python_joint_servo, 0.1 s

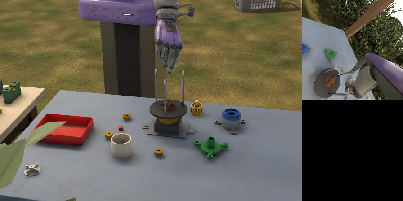R joints -42 92 62 -18 -57 10, 560 404 1016, 11 -18 -98, 83 55 0, 13, tips 15 23 121, 16 65 123, 6 36 85, -9 31 77, -18 32 69. Torso joints 702. Base. Camera 1735 777 1561, -83 -30 -47, -33 94 -2
arm.servo_j([-0.735, 1.598, 0.062, -0.310, -0.991, 0.169])
arm.gripper.move(0.013)
arm.move_thumb(0.015, 0.023, 0.121)
arm.move_index(0.016, 0.065, 0.123)
arm.move_middle(0.006, 0.036, 0.085)
arm.move_ring(-0.009, 0.031, 0.077)
arm.move_little(-0.018, 0.032, 0.069)
torso.move(0.702)
base.move(0.000, 0.000, 0.000)

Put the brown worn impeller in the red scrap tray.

arm.servo_j([-0.734, 1.518, 0.062, -0.323, -0.914, 0.197])
arm.gripper.move(0.014)
arm.move_thumb(0.015, 0.024, 0.122)
arm.move_index(0.015, 0.071, 0.123)
arm.move_middle(0.006, 0.036, 0.087)
arm.move_ring(-0.009, 0.031, 0.078)
arm.move_little(-0.018, 0.032, 0.071)
